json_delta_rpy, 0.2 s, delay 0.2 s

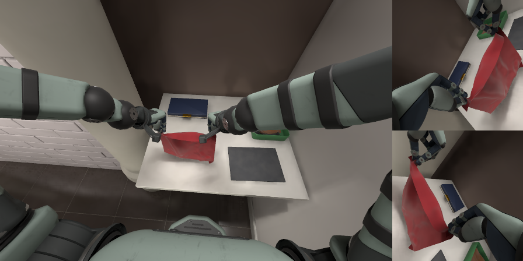R 441 -28 227, 0 0 -100, 94 33 0, 0, tips 14 35 104, 20 40 105, 5 37 104, -8 36 47. L 436 158 227, 0 0 -100, -95 32 0, 0, tips 12 -33 105, 21 -40 105, 5 -38 104, -8 -36 47. Base. Head 5 54. Camera 127 7 671, 58 5 -81, 8 -100 0

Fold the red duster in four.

{"right": {"position": {"x": 11.9, "y": -0.2, "z": -4.2}}, "left": {"position": {"x": 11.6, "y": 0.1, "z": -4.2}}}
